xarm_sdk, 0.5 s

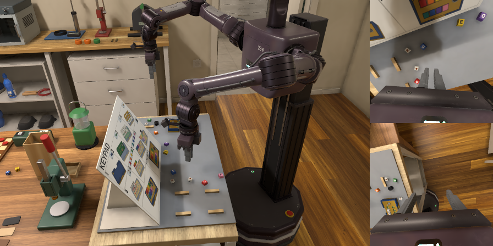R 479 -408 188, 0 0 -100, -40 -92 0, 77. L 519 176 83, 0 0 -100, -66 -75 0, 13. Base. Camera 827 955 800, -30 -78 -56, -93 37 -3
right.set_servo_cartesian([479.5, -408.3, 188.4, -179.9, 0.0, -23.6])
right.set_gripper_position(597)
left.set_servo_cartesian([519.4, 176.1, 83.5, 179.8, -0.2, -41.6])
left.set_gripper_position(97)
base.move(0.0, 0.0, 0.0)

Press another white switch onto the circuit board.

right.set_servo_cartesian([479.6, -407.7, 188.5, -179.9, 0.0, -23.6])
left.set_servo_cartesian([535.6, 229.7, 69.0, 179.7, -0.1, -44.9])
base.move(0.1, -0.1, 0.0)
